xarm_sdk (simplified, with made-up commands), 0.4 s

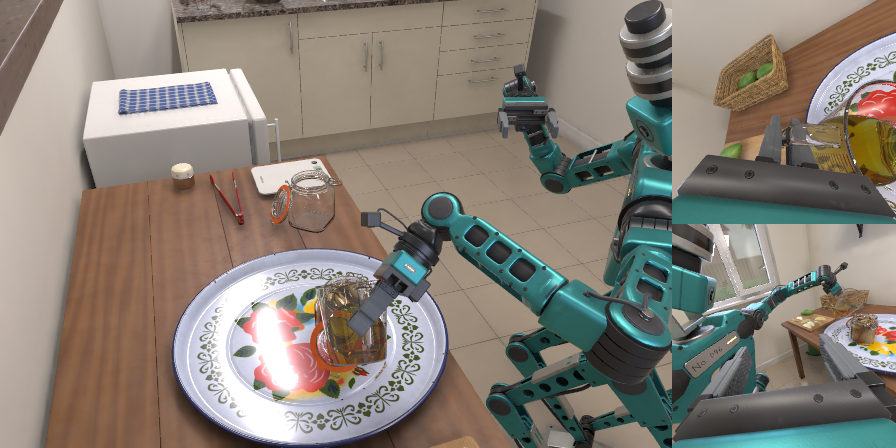R 322 -60 303, -35 93 -7, 94 35 -5, 94. L 417 602 236, 32 75 -58, 44 -66 -62, 13. Camera 153 1156 821, 40 -73 -55, -88 -47 -1
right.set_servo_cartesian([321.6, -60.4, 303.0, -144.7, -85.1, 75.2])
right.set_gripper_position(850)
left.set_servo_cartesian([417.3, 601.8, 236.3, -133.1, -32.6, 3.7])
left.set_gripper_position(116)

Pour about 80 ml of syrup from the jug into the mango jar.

right.set_servo_cartesian([321.3, -60.8, 303.0, -144.8, -85.1, 75.3])
left.set_servo_cartesian([419.2, 598.2, 240.2, -132.3, -31.7, 2.8])
left.set_gripper_position(4)
